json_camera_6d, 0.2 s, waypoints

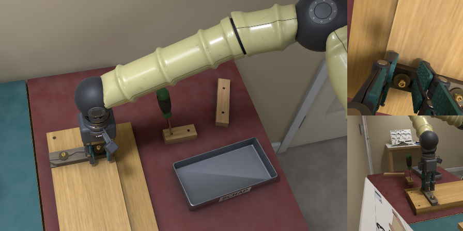R -188 90 1173, -9 56 82, -96 17 -22, 32. Base. Camera 1099, 8 -57 -82
{"arm": {"position": [-0.188, 0.090, 1.173], "rotation": [0.259, 0.812, -0.523, -0.962, 0.166, -0.219], "gripper": 0.032}, "base": [0.000, 0.000, 0.000]}

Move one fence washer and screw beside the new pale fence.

{"arm": {"position": [-0.188, 0.094, 1.178], "rotation": [0.255, 0.809, -0.530, -0.964, 0.167, -0.208], "gripper": 0.017}, "base": [0.000, 0.000, 0.000]}
